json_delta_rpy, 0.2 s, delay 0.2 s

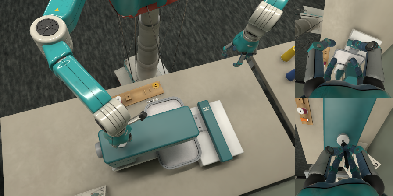R 582 -422 355, 5 -3 -100, 73 -68 6, 0, tips 0 -6 122, 9 0 123, 0 6 123, -4 0 123. L 495 115 368, -1 0 -100, 57 82 0, 57, tips 0 35 123, 35 0 123, 0 -35 123, -35 0 123. Base. Camera 740 -418 1066, -32 19 -93, 46 89 2

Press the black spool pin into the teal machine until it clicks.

{"right": {"position": {"x": -0.4, "y": -0.1, "z": -6.0}}}
